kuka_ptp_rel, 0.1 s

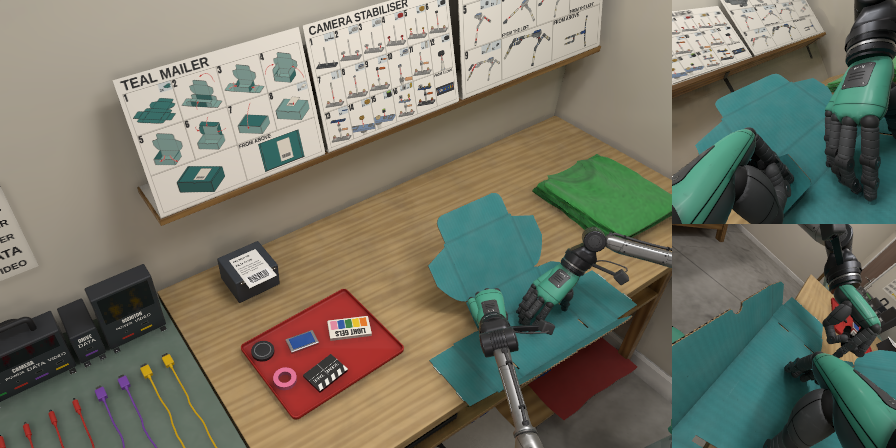R joints 48 24 -50 74 78 -71 -60, 506 -51 857, 2 0 -100, 1 100 0, 96, tips 15 -12 123, 21 106 124, 4 107 125, -13 107 122, -28 104 102. L joints 26 31 -35 91 55 -32 -4, 570 70 894, 25 -42 -87, -81 40 -43, 0, tips 21 -44 80, 17 -48 124, 6 -44 74, -10 -40 66, -22 -39 60. Torso joints 321. Base. Camera -29 888 2019, 63 -40 -66, -55 -83 -2

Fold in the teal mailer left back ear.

R: PTP_REL {A1 0.04, A2 -0.07, A3 0.05, A4 -0.33, A5 0.13, A6 -0.03, A7 -0.26}
L: PTP_REL {A1 -0.65, A2 2.93, A3 0.99, A4 0.27, A5 5.68, A6 0.69, A7 -2.79}
